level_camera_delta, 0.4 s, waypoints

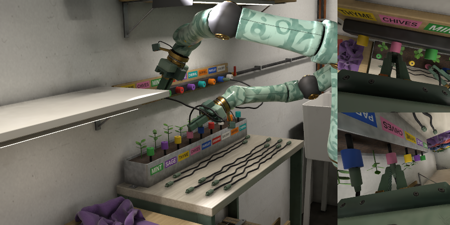R 69 365 1554, -83 46 -31, 35 2 -94, 11. L -38 223 1427, -46 88 14, 56 17 81, 12. Base. Camera 1362, -1 20 98, 100 4 0

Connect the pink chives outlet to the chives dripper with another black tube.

R501499500499500501512 L501501499500500500516 B500500500
